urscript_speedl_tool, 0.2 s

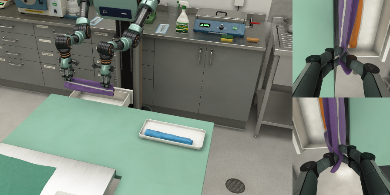R -450 928 1613, 3 100 -1, -30 0 -95, 0, tips 0 -11 145, 12 2 147, -12 3 146. L -220 928 1540, -3 100 1, 30 0 95, 0, tips 0 7 145, 12 -4 146, -12 -3 146. Base. Camera 1884, 1 55 84, 100 -1 0

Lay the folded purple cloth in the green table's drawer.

speedl(in_tool([0.000, -0.013, 0.010, 0.04, 0.01, 0.00]), a=5) # right
rq_move(255) # right
set_thumb([0.000, 0.000, 0.000]) # right
set_index([0.000, 0.000, 0.000]) # right
set_middle([0.000, 0.000, 0.000]) # right
speedl(in_tool([-0.004, 0.015, 0.009, -0.04, 0.00, 0.00]), a=5) # left
rq_move(255) # left
set_thumb([0.000, 0.000, 0.000]) # left
set_index([0.000, 0.000, 0.000]) # left
set_middle([0.000, 0.000, 0.000]) # left
set_base([0.000, 0.000, 0.00])
